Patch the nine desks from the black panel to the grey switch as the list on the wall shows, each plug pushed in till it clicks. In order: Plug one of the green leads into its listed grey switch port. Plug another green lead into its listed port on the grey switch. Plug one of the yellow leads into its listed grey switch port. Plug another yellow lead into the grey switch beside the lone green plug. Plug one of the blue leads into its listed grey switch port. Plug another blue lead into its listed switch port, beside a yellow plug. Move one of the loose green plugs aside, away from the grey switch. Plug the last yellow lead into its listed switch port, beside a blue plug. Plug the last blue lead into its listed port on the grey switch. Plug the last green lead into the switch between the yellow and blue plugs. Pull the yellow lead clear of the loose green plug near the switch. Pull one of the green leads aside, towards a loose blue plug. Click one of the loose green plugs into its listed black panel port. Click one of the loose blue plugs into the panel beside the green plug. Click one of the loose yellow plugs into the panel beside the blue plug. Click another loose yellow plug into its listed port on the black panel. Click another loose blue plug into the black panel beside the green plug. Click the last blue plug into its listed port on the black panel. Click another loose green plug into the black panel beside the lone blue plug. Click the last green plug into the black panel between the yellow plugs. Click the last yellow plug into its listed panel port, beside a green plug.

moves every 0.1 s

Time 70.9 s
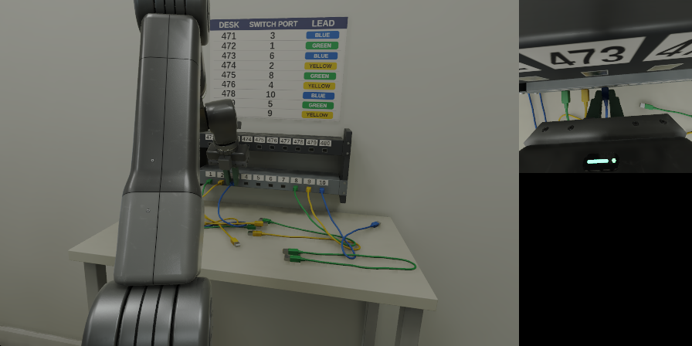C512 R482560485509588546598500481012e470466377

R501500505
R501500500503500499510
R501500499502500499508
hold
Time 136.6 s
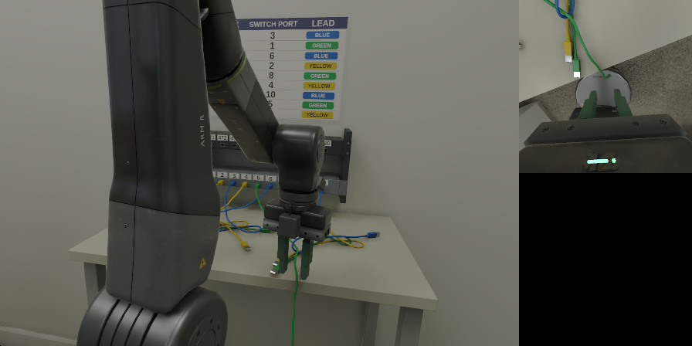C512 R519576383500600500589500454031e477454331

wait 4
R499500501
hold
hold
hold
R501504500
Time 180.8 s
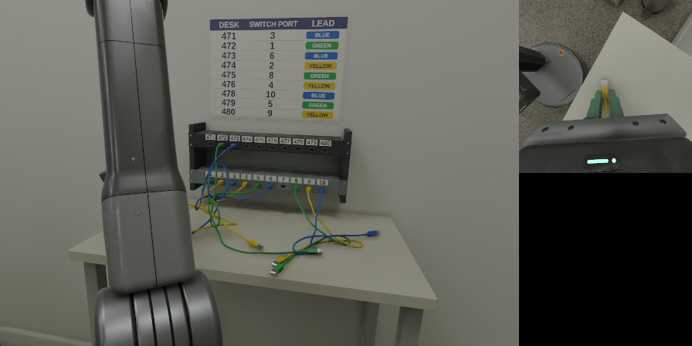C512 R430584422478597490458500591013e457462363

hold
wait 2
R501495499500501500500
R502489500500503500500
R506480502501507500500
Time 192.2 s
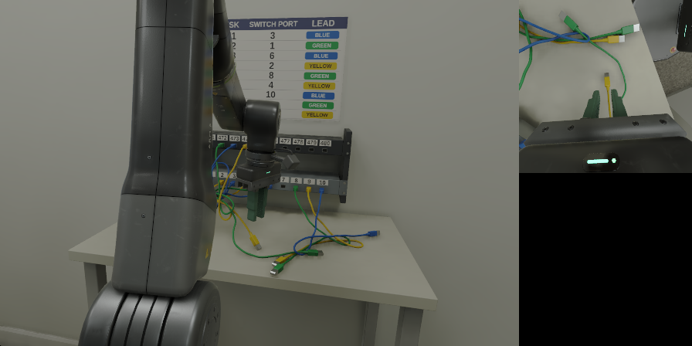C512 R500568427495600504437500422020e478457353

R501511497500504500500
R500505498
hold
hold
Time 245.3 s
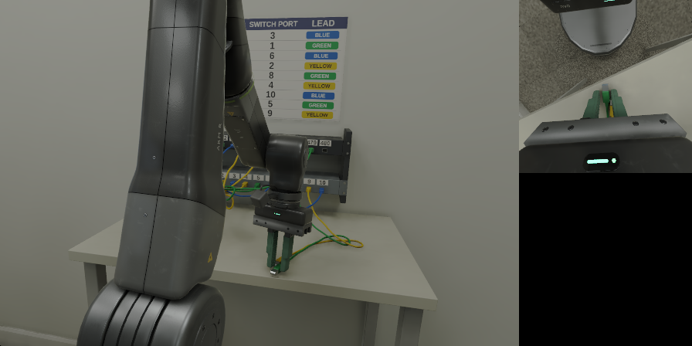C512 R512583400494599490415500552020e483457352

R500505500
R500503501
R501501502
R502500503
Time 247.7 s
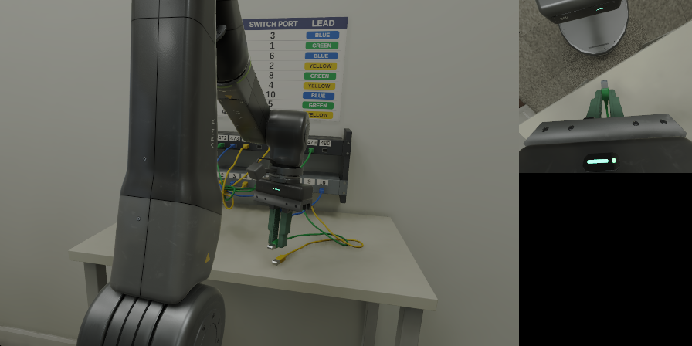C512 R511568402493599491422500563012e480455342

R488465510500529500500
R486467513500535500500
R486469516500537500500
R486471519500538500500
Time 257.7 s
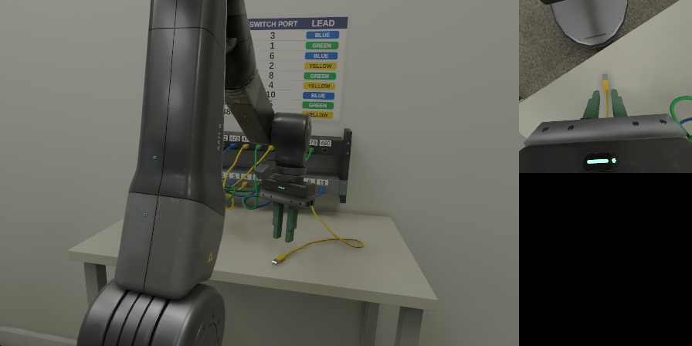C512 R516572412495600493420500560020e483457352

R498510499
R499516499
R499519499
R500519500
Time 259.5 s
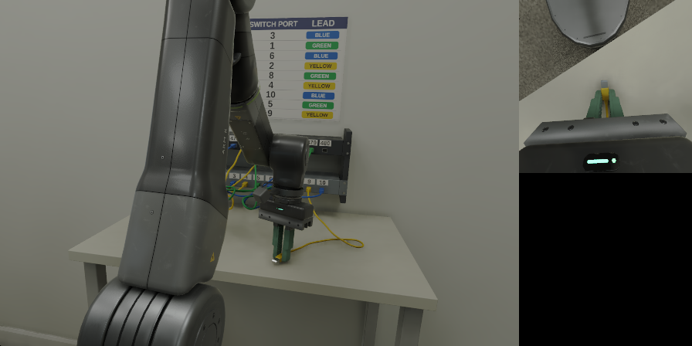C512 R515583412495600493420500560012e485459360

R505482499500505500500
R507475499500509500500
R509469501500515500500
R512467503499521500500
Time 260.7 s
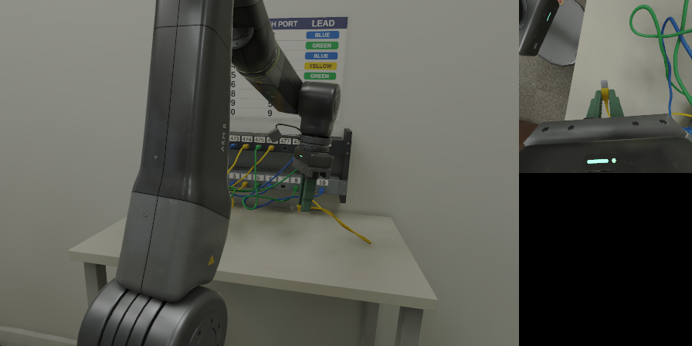C512 R527556418490600499486500599012e485457350

R511479510500527500500
R513475514500535500500
R513474518500538500500
R513476520500538500500
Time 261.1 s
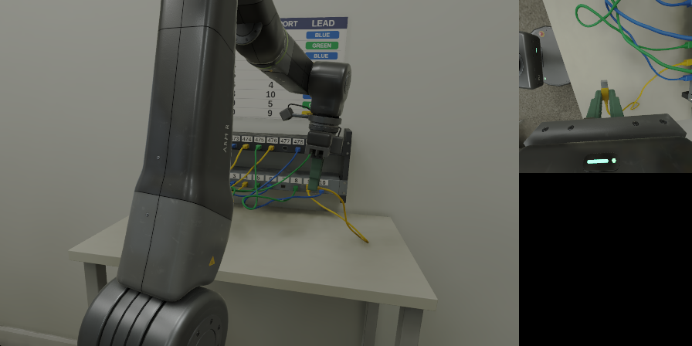C512 R533545425491600504538500593012e487457351

R512478523501538500500
R510479524501539500500
R510480525500539500500
R510480525500538500500
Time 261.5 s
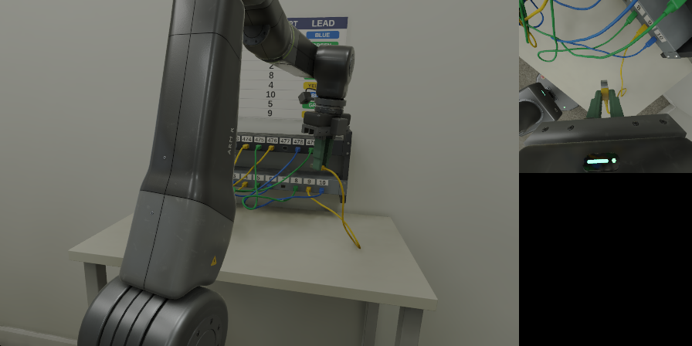C512 R538536436495600508583500556012e489458355

R510481526501538500500
R510484525501536500500
R507490522500528500500
R505495519500520500500
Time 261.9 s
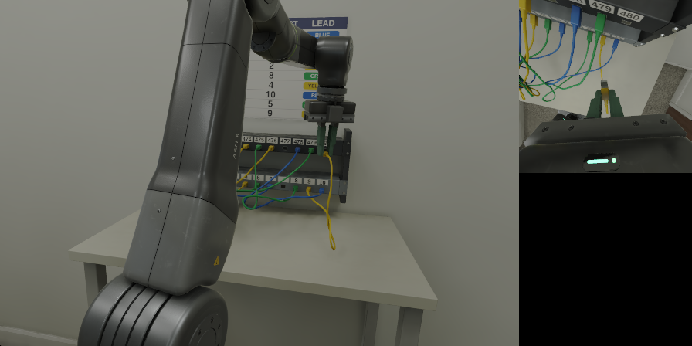C512 R542530446499600510599500511013e491461363

R504497517501516500500
R504497517501515500500
R503499517500512500500
R503502517500509500500
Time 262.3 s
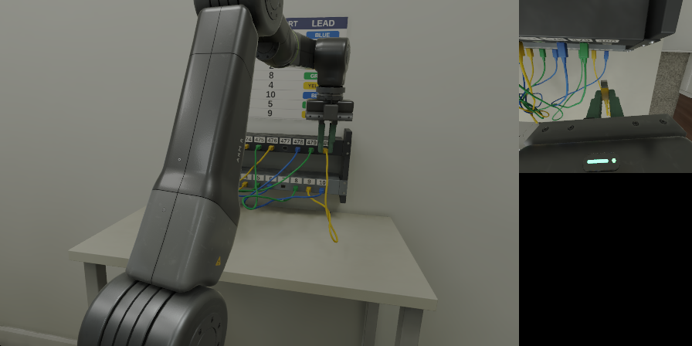C512 R544530454501599510600500491013e493464369

R502503517500508500500
R502502517501507500500
R503503518501505500500
R504505519
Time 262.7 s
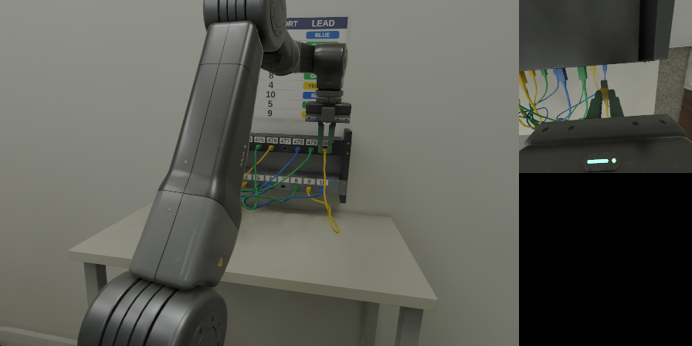C512 R545532463502599511598500482013e495468376

R503505515500501500500
R501503509
hold
hold
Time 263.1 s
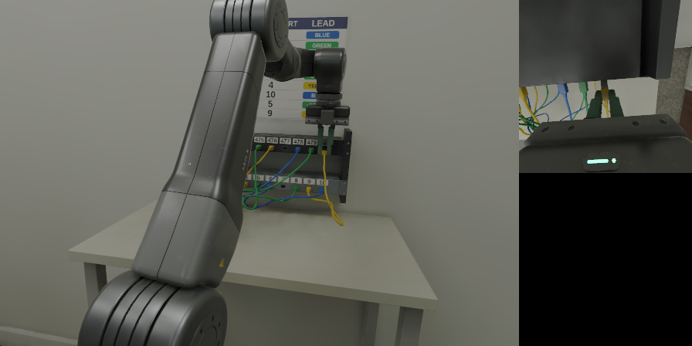C512 R546533466502599510598500481013e497471381

hold
hold
hold
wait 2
R501499501
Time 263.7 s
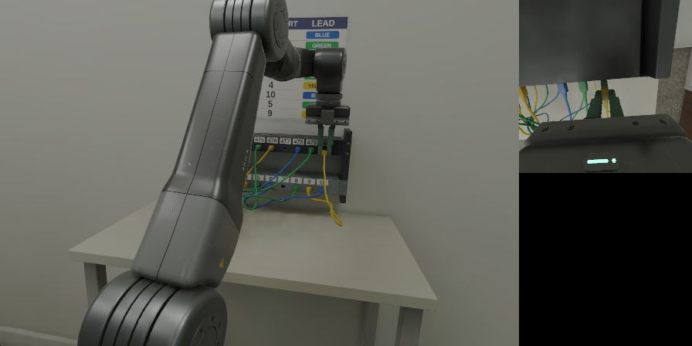C512 R546533466502599511598500481013e497471381

R501498503499500500500
R501499504
R501499504
R501499504
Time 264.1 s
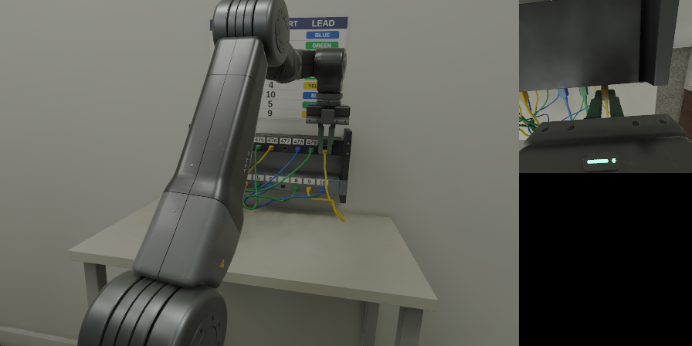C512 R547533468502600509598500481013e497473383

R500499504
R500499505
R501499505
R501500505
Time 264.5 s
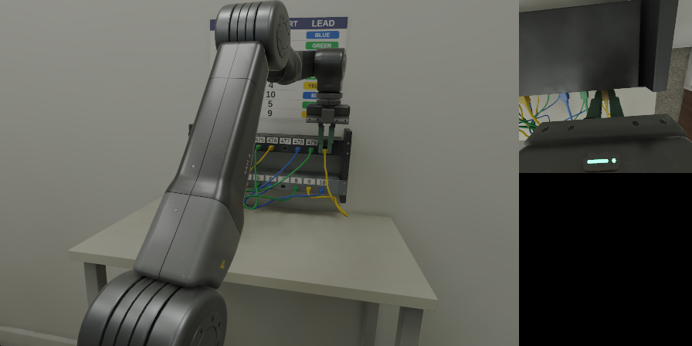C512 R547533470502600509598500481013e498474385

R501500506
R501500508
R501500509
R501500508
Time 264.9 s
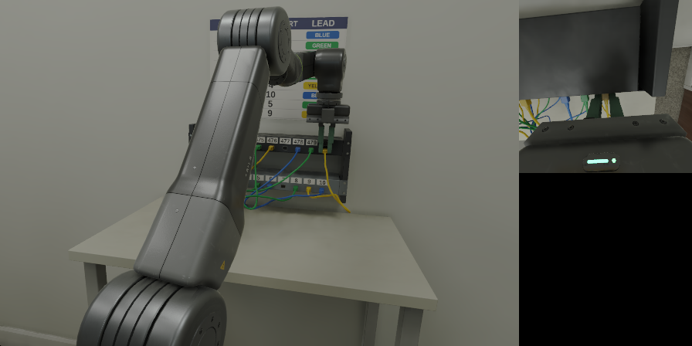C512 R547532471501600508598500481013e499476388

R501500510
R502500511
hold
hold
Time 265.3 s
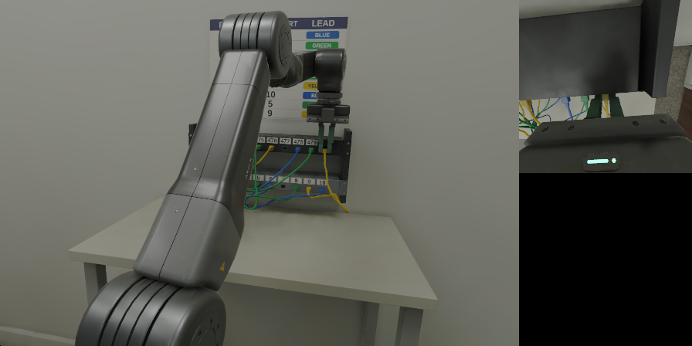C512 R547532471501600506598500481012e499477389

hold
R501500506
R500500501503500499510
R500500500503500499508
hold
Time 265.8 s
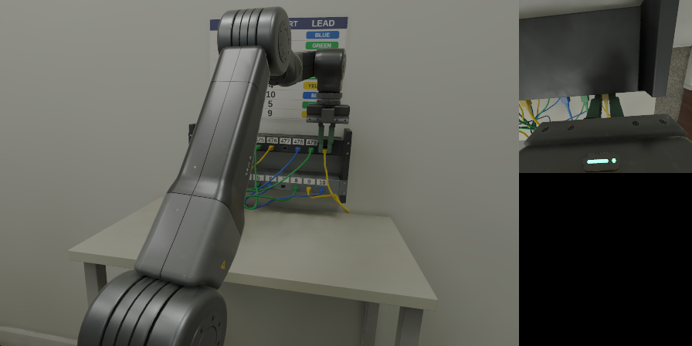C512 R547533471502600508598500481012e499476387

hold
hold
R499499499
hold
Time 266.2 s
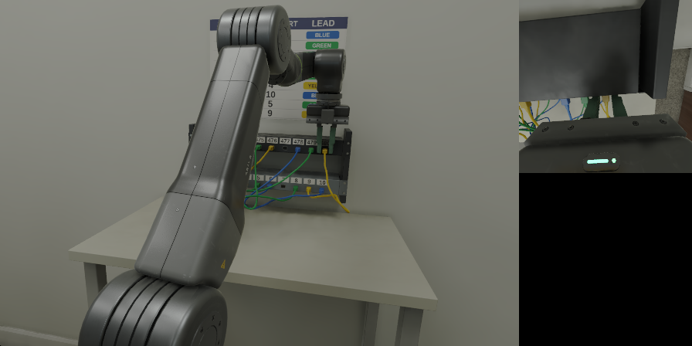C512 R547533472502600509598500481020e498475387

hold
hold
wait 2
R500496497
R499493494
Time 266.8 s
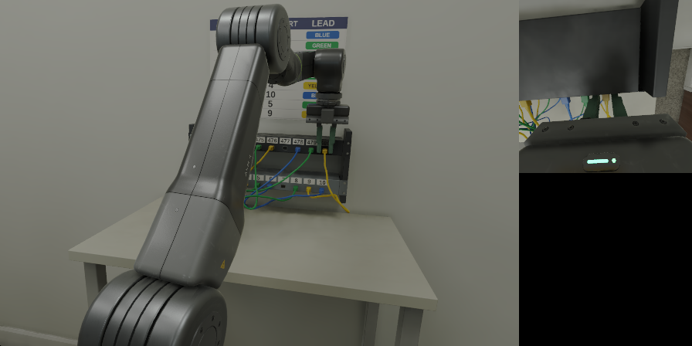C512 R547532471502600510598500481020e498475386

R498488489
R497484483500500500503
R495479475
R494474468500500500510
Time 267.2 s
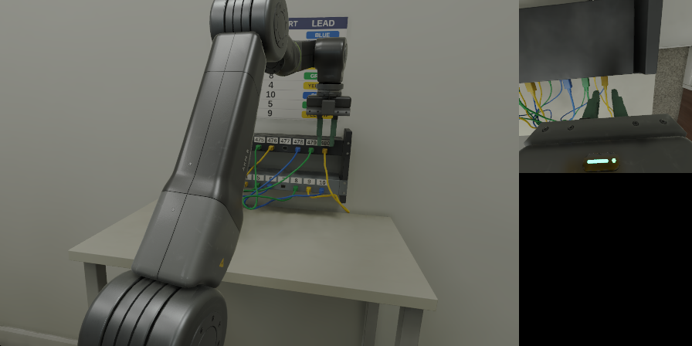C512 R546526464502600510598500481024e496470379

R494469463
R493466461499499500508
R492467459500499500500
R492472458502500500500
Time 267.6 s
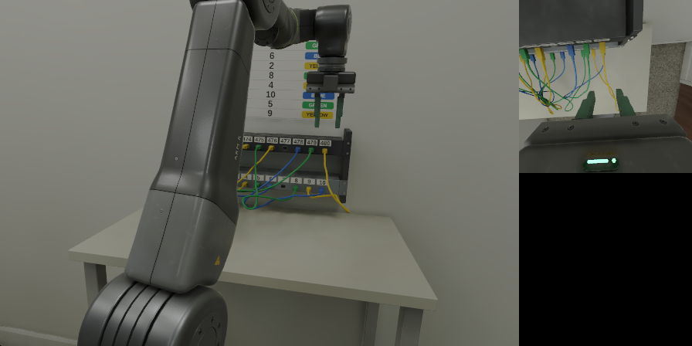C512 R543512448502599510598500482038e491462364

R492484457505501499500
R492497457507500499500
R493507462509500499500
R495513470510500498500
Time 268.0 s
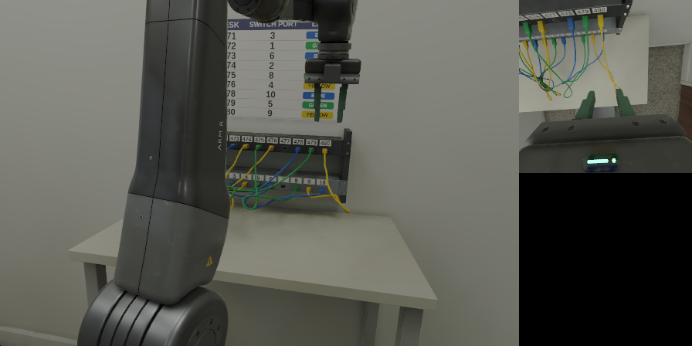C512 R539509430504598520598500481038e483455343

R496513480508500498500
R497510489505500499500
R499506495
R500502498501500500500
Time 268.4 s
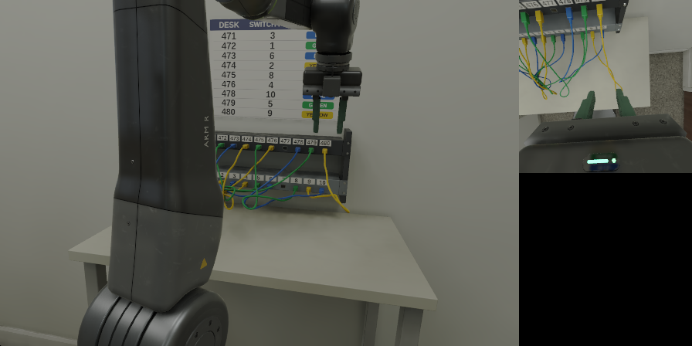C512 R538514424506596529598500481038e479454333

hold
hold
hold
hold
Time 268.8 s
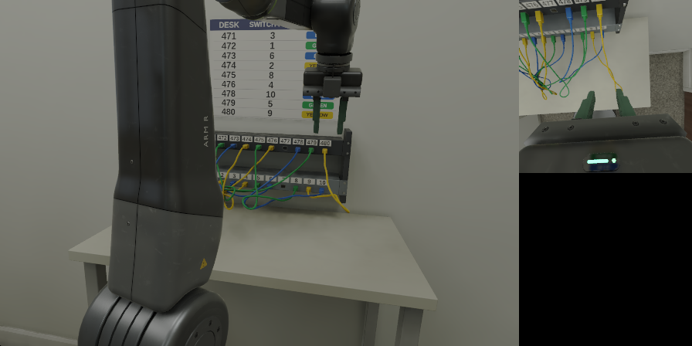C512 R538514424506595529598500481038e479454333

hold
hold
hold
hold
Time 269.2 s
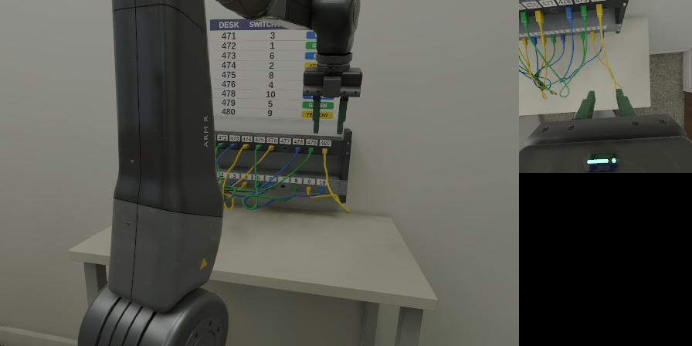C512 R538514424506595529598500481038e479454333

done
